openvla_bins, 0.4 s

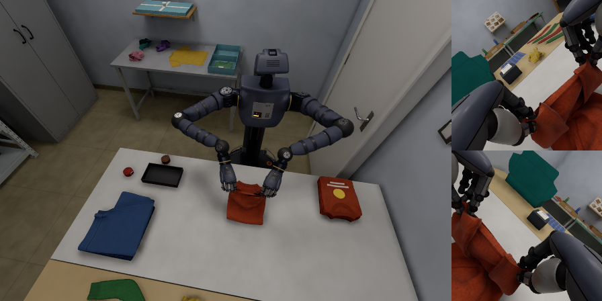R 35 196 1061, 9 81 59, 20 56 -80, 0, tips 16 39 125, 24 52 126, 7 51 127, -12 47 122, -27 49 109. L 191 215 1048, -19 77 61, 45 -48 75, 0, tips 15 -38 124, 23 -51 126, 4 -51 125, -12 -47 122, -28 -49 109. Base. Camera 1908, 2 -63 -78

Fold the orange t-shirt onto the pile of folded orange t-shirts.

128 128 128 128 128 128 0 128 128 128 128 128 128 128 128 128 128 128 128 128 128 128 128 128 128 128 128 128 0 128 128 128 128 128 128 128 128 128 128 128 128 128 128 128 128 128 128
